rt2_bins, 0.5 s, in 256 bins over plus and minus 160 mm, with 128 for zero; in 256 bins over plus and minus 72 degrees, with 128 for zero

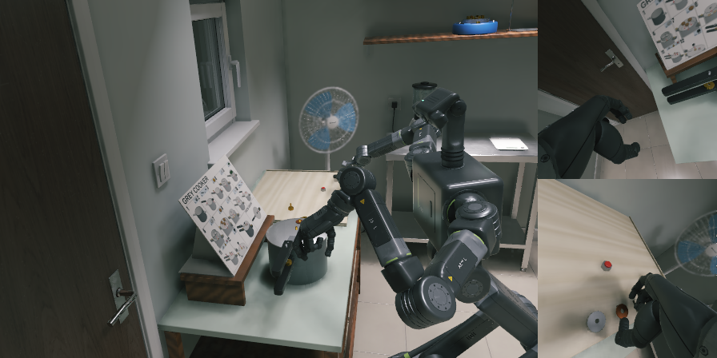R 207 -755 32, 2 -2 -100, 52 -85 2, 23, tips 16 21 107, 17 73 108, 6 44 75, -10 41 66, -22 39 59. L 458 259 305, 0 1 -100, -100 -2 0, 44, tips 15 -17 124, 24 -76 125, 6 -77 126, -10 -41 66, -21 -39 60. Base. Camera 545 1216 911, 2 -93 -38, -100 1 -7

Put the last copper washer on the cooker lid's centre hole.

0 129 128 119 128 128 128 194 128 128 128 128 128 128 128 128 128 128 128 128 128 128 128 128 128 128 128 128 128 138 128 128 128 128 128 128 128 128 128 128 128 128 128 128 128 128 128 128
